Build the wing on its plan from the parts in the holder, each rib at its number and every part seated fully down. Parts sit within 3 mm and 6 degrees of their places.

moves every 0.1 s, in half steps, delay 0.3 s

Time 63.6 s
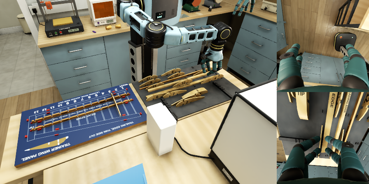C541 R594634448499600500452499588011t519487631i519513631m481514631r481486631e516578440 L668591552500600500417500444112t519566631i519434631m481434631r481566631e623546613

R535520508
R521518506
R512512502
R504504503500500500500
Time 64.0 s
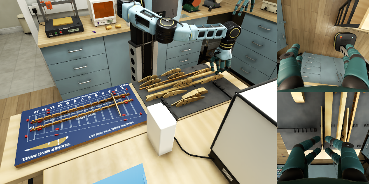C541 R606636452499600500462500593011t519487631i519513631m481514631r481486631e529577449 L668591552500600500417500444112t519566631i519434631m481434631r481566631e623546613

hold
hold
hold
hold
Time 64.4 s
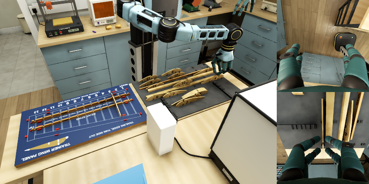C541 R609638452500600500462500593011t519487631i519513631m481514631r481486631e532578453 L668591552500600500417500444112t519566631i519434631m481434631r481566631e623546613

R496500499
R494500499
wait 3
R496506501
R496516501
